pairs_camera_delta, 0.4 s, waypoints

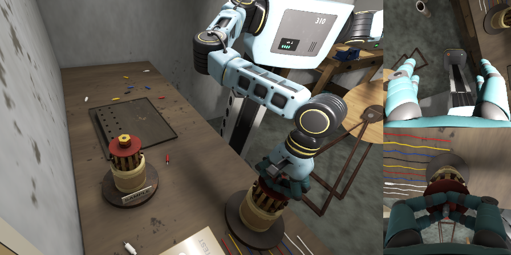R 210 148 474, -10 77 63, -59 -55 59, 0, tips 19 -8 106, 19 5 110, -19 9 108, -19 -9 111. L 571 -130 466, -11 77 63, -99 -4 -13, 112, tips 19 66 131, 19 -66 131, -19 -66 131, -19 66 131. Base. Camera 1390, 11 -77 -63

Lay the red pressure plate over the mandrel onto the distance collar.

R: position x=+1 y=-5 z=-4 rotation rx=+0.0 ry=-0.1 rz=+0.1 grip=+36 thumb thumb_x=+0 thumb_y=-19 thumb_z=+5 index index_x=+0 index_y=+23 index_z=+0 middle middle_x=+0 middle_y=+19 middle_z=+4 ring ring_x=+0 ring_y=-19 ring_z=+0 | L: position x=+1 y=+0 z=+0 rotation rx=+0.3 ry=+0.1 rz=-0.1 | base forward=+0 left=+0 turn_left=+0.0
